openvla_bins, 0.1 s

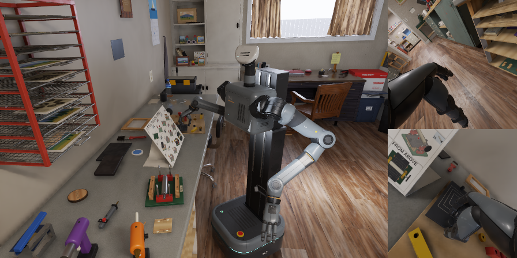R -67 -36 1971, 4 91 40, -100 3 2, 34, tips 17 21 124, 26 72 125, 6 72 125, -15 72 121. L 351 488 1168, 4 91 41, 33 -40 85, 96, tips 17 13 122, 29 -106 123, 6 -107 125, -18 -107 121. Base. Camera 1568, -4 -91 -41

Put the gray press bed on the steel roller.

128 129 128 128 128 128 91 128 128 128 128 128 128 128 128 128 128 128 128 128 128 128 128 128 128 255 128 128 128 128 128 128 128 128 128 128 128 128 128 128 128
